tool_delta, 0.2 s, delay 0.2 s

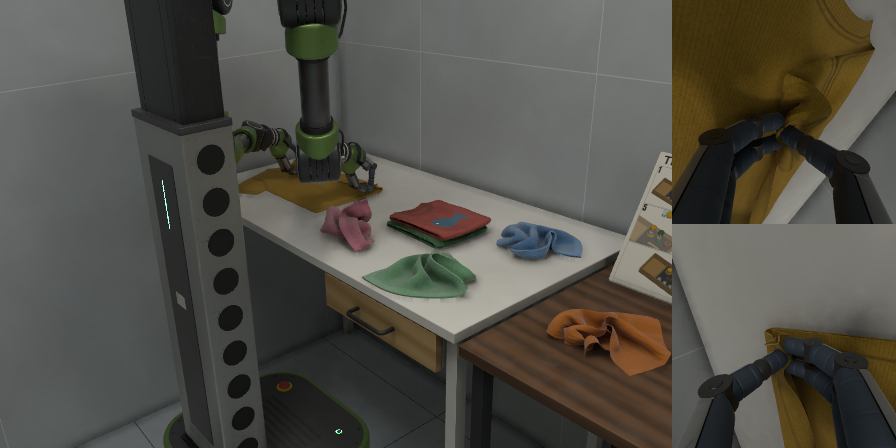R 68 672 1909, 45 83 34, -66 56 -50, 0, tips 0 -5 141, 12 8 144, -12 7 144. L -155 670 2099, 45 83 34, 41 -53 74, 0, tips 0 5 141, 12 -8 144, -12 -8 144. Base. Camera 1479, -2 38 92, 100 5 0

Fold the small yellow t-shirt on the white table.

R501500499500500500526t500480505i500516502m500516502 L499502501500500500526t500520505i500485503m500485503 B500500500
